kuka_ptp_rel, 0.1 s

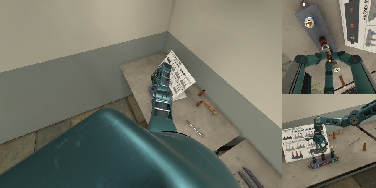R joints -37 50 42 24 -84 106, 515 333 157, 9 -24 -97, 33 -91 26, 15, tips 0 -16 152, 14 8 152, -13 8 153. Torso joints 837. Base. Camera 74 53 867, 34 40 -85, 76 -65 0

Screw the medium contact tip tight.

PTP_REL {A1 -0.10, A2 0.70, A3 -1.48, A4 -0.66, A5 -4.54, A6 -11.83}
GRIP(16.0)
